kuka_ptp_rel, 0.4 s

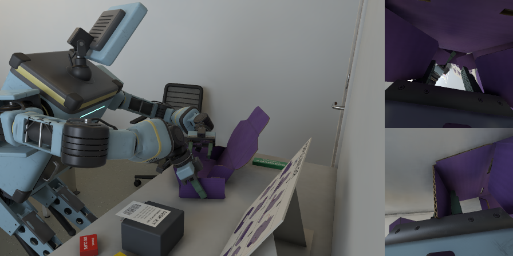R joints 128 31 -105 105 -120 65 -106, 598 -102 20, 51 9 -85, -16 99 1, 10. L joints 87 47 -58 98 124 -49 -64, 548 101 66, 10 -94 -33, 100 9 3, 62. Torso joints 311. Base. Camera 733 -1002 510, -18 94 -29, 98 20 4

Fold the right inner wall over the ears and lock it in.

R: PTP_REL {A1 -0.12, A2 -0.01, A3 -0.07, A4 0.02, A5 -0.19, A6 -0.06, A7 0.13}
L: GRIP(62.6)
